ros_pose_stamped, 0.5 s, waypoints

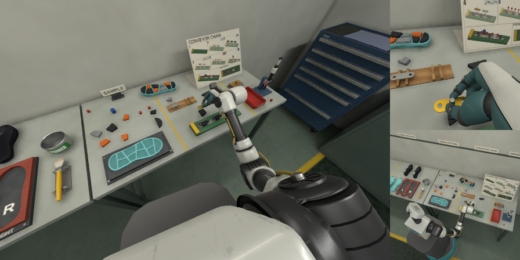R 563 -265 88, 21 52 -83, 93 -36 1, 0, tips 15 37 124, 16 59 125, 7 45 64, -10 41 58, -22 41 52. Base. Camera 83 -30 601, 53 -21 -82, -35 -94 1
pose: {position: {x: 0.5626, y: -0.2653, z: 0.0882}, orientation: {x: -0.788, y: -0.543, z: -0.242, w: 0.161}}
gripper: {position: 0.0000}
thumb: {thumb_x: 0.0151, thumb_y: 0.0374, thumb_z: 0.1242}
index: {index_x: 0.0158, index_y: 0.0587, index_z: 0.1248}
middle: {middle_x: 0.0066, middle_y: 0.0445, middle_z: 0.0642}
ring: {ring_x: -0.0100, ring_y: 0.0415, ring_z: 0.0579}
little: {little_x: -0.0216, little_y: 0.0412, little_z: 0.0521}
base: {forward: 0.0000, left: 0.0000, turn_left: 0.000}

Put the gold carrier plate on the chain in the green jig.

pose: {position: {x: 0.4833, y: -0.2863, z: 0.0735}, orientation: {x: -0.785, y: -0.546, z: -0.240, w: 0.166}}
thumb: {thumb_x: 0.0160, thumb_y: 0.0476, thumb_z: 0.1212}
index: {index_x: 0.0169, index_y: 0.0494, index_z: 0.1220}
middle: {middle_x: 0.0066, middle_y: 0.0450, middle_z: 0.0631}
ring: {ring_x: -0.0105, ring_y: 0.0419, ring_z: 0.0571}
little: {little_x: -0.0214, little_y: 0.0414, little_z: 0.0516}
base: {forward: 0.0000, left: 0.0001, turn_left: 0.000}
